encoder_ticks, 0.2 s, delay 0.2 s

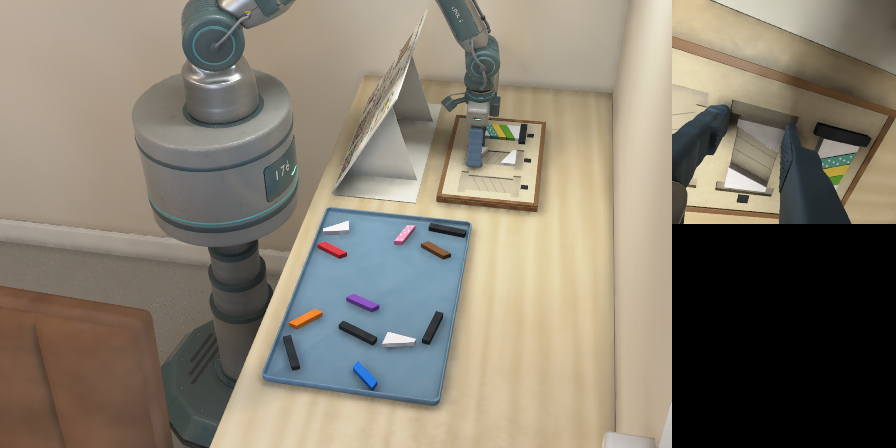R joints -33 57 97 15 25 8, 501 334 813, -3 11 -99, -19 98 11, 64. Torso joints 263. Base. Camera 958 -1368 1992, -35 70 -63, 91 41 -5
1676,2692,3150,2216,2331,2143,64,263,0,0,2048

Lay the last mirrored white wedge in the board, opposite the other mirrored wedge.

1675,2682,3153,2209,2338,2151,85,263,0,0,2048
